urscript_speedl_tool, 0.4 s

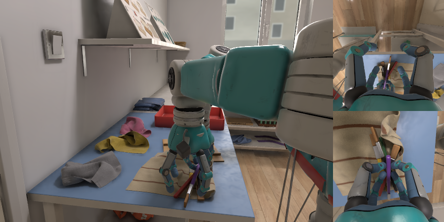R 97 319 626, 8 98 21, 41 16 -90, 19, tips 0 -16 123, 16 0 123, 0 17 123, -16 0 123. L 44 259 434, 0 100 0, -82 0 -57, 69, tips 0 42 123, 41 0 123, 0 -41 123, -41 0 123. Base. Camera 371, 0 24 97, 100 0 0

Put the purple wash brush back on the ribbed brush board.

speedl(in_tool([0.000, 0.000, 0.000, 0.00, 0.00, 0.00]), a=5) # right
rq_move(254) # right
set_thumb([0.000, 0.006, -0.004]) # right
set_index([-0.012, 0.000, -0.007]) # right
set_middle([0.000, -0.011, -0.006]) # right
set_ring([0.012, 0.000, -0.007]) # right
speedl(in_tool([0.000, 0.000, 0.000, 0.00, 0.00, 0.00]), a=5) # left
rq_move(113) # left
set_thumb([0.000, 0.000, 0.000]) # left
set_index([0.000, 0.000, 0.000]) # left
set_middle([0.000, 0.000, 0.000]) # left
set_ring([0.000, 0.000, 0.000]) # left
set_base([0.000, 0.000, 0.000])
